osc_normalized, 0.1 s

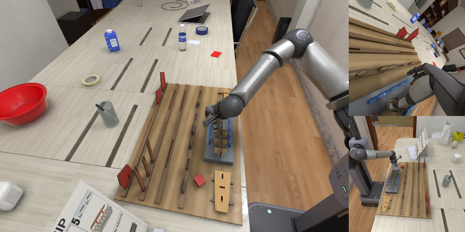R 480 -232 122, -1 0 -100, 46 -89 0, 53, tips 13 -5 104, 12 84 105, 5 36 62, -8 33 56. Base. Camera 495 294 711, 17 -66 -73, -98 -20 -5

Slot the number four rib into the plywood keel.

[0.028, -0.008, -0.018, 0.004, 0.002, -0.141, -0.30, 0.000, 0.000, 0.000, 0.000, 0.000, 0.000, 0.000, 0.000, 0.000, 0.000, 0.000, 0.000, 0.000, 0.000, 0.000]
